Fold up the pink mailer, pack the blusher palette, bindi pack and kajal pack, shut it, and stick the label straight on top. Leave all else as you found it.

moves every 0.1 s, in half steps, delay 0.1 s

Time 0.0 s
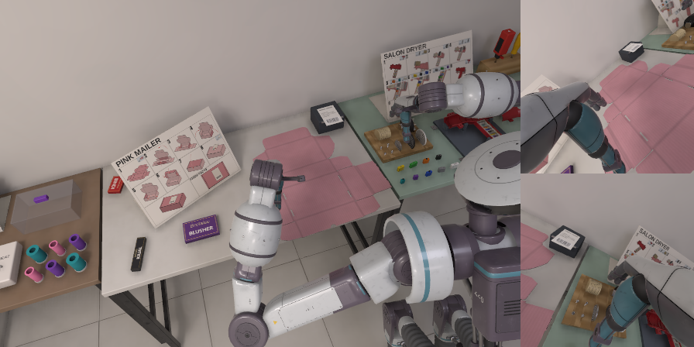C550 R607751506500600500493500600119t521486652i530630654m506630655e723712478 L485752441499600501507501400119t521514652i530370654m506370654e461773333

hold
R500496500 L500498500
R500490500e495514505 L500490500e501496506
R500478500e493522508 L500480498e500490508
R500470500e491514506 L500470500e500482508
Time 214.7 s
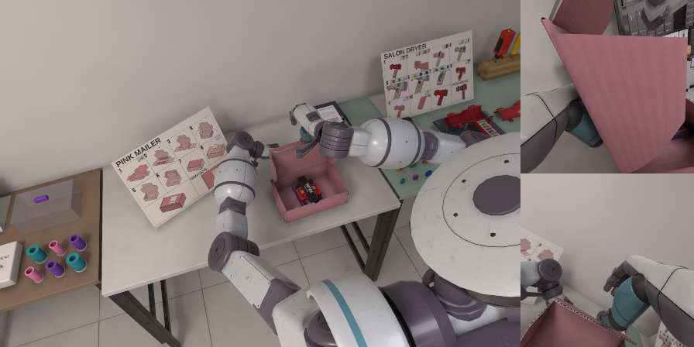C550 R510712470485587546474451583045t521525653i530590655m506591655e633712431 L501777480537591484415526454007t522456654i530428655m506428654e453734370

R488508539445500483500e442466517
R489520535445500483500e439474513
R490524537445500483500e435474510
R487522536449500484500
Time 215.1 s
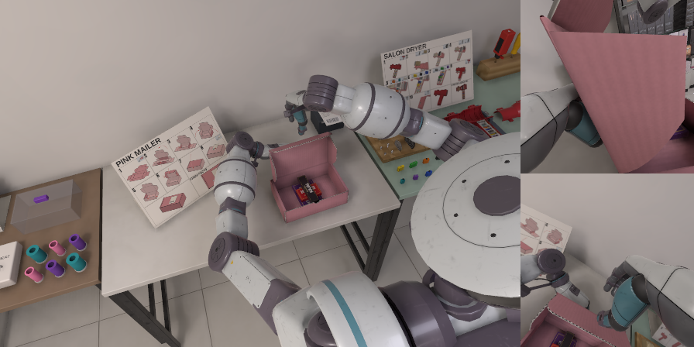C550 R508712478498600507470492595045t521525653i530590655m506591655e621704435 L501778480537591484415526454007t522456654i530428655m506428654e453734370

R490522531456500487500
R493518522467500489500
R497508513
R498502502498500498500
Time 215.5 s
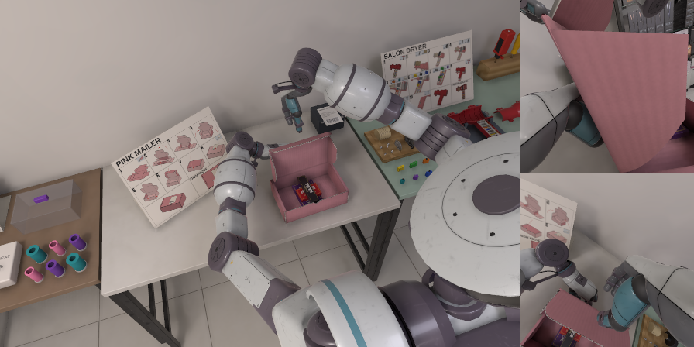C550 R506717484509595469472533590045t521525653i530590655m506591655e607699436 L501778480537591484415526454007t522456654i530428655m506428654e453734370

hold
hold
hold
R505518485
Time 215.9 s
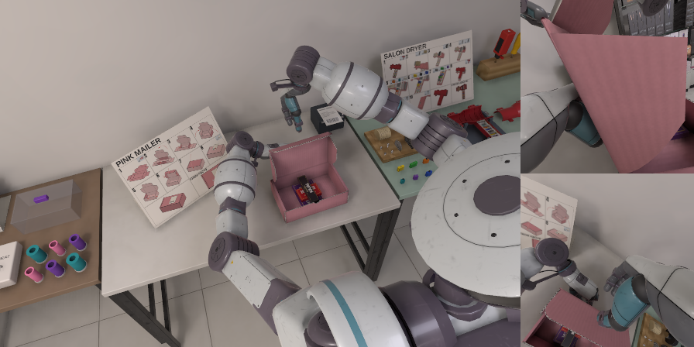C550 R506717484510594468472534590045t521525653i530590655m506591655e606699436 L501777480537591484415526454007t522456654i530428655m506428654e454734370

R509534467500498500500
R511544467
R509540474
R510536469
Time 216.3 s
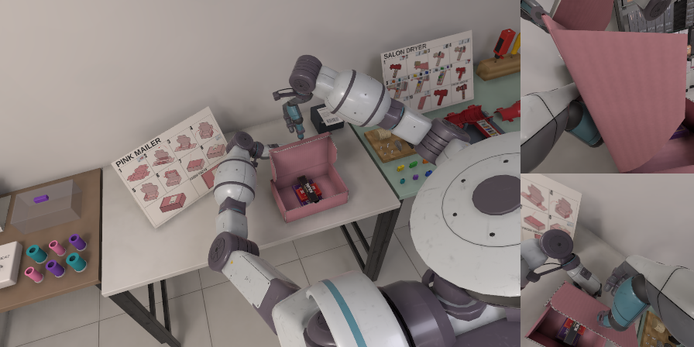C550 R508723479510594468471533590045t521525653i530590655m506591655e610704435 L501778480537591484415526454007t522456654i530428655m506428654e453734370

R512532461
R513528458t500501500e527524494
R513530458e527522492
R514534460502500502500
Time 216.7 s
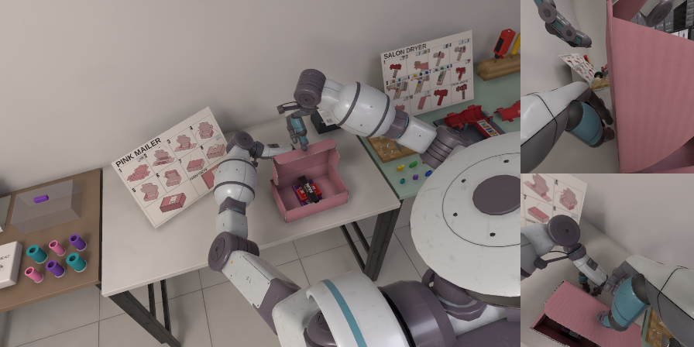C550 R510729472510594468471533590045t521525653i530590655m506591655e615710433 L501778480537591484415526454007t522456654i530428655m506428654e453734370

R512536463509500504500
R512540463520500506500
R514542462526500509500
R512540463533500511500
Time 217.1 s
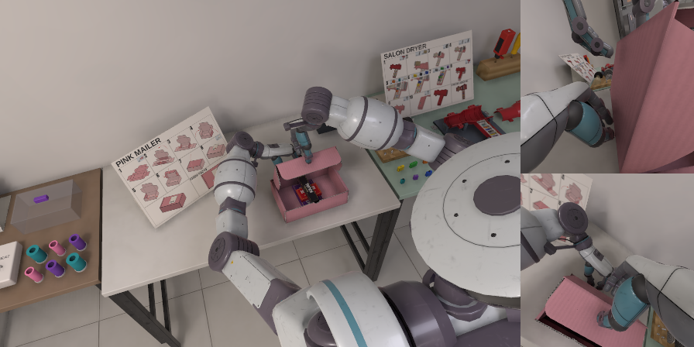C550 R512735465508596473470528591046t521524653i530590655m506591655e622716430 L501778480537591484415526454007t522456654i530428655m506428654e454734370

R513542464535500511500t500503500
R512544469535500511500t500504500
R510544471536500513500t500505500
R509540476533500511500e548530475
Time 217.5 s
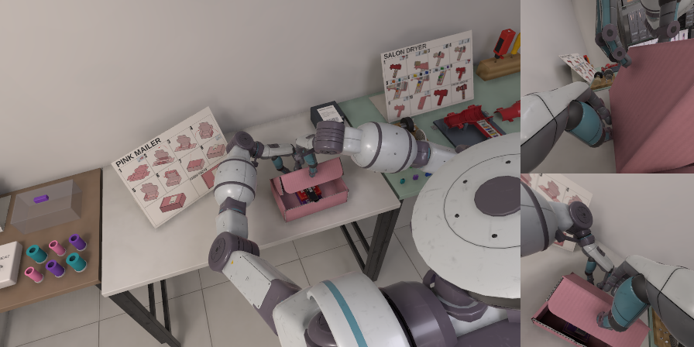C550 R515744457500600500469500595047t521522653i530590655m506591655e633725425 L501777480537591484415526454007t522456654i530428655m506428654e454734370

R508534480529500510500t500507499
R504522491518500506500
Rt501507499
hold
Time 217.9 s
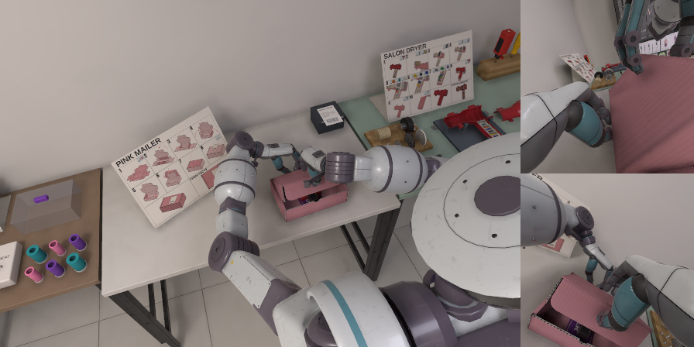C550 R516750453493598519470480593046t521524653i530590655m506591655e640730421 L501777480537591484415526454007t522456654i530428655m506428654e454734370

R499506506502500500500t501506500
hold
Rt501506500
R499508506500500500500
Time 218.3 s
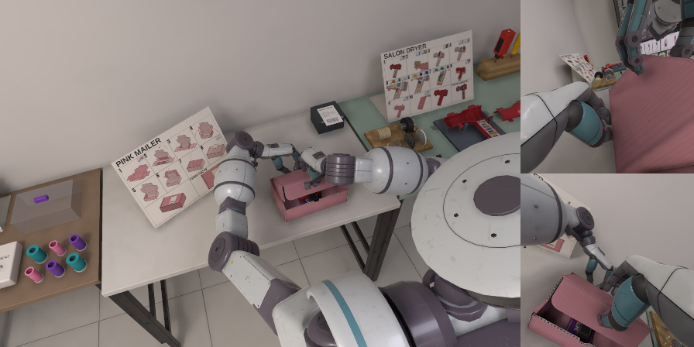C550 R516750453493598520469479593045t521525653i530590655m506591655e641730421 L501777480537591484415526454007t522456654i530428655m506428654e454734370

R499522506491500498500
R499538504487500495500
R502546498500500500500
R505546487518500506500
